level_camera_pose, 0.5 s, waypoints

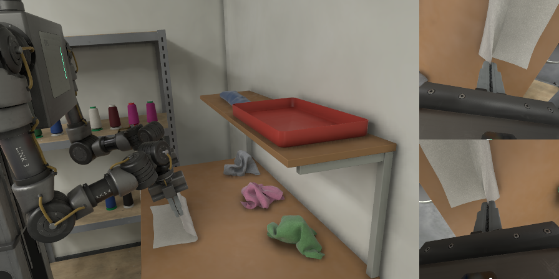R -131 488 829, 24 97 5, 95 -24 21, 2. L -182 489 1056, 24 97 5, -95 24 -21, 2. Base. Camera 592, -2 30 95, 100 7 0
R467622457524597505595476521002 L454622514524597505405524479002 B500500500

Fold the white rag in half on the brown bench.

R457631455530595506593470520005 L444631512530595506407530480005
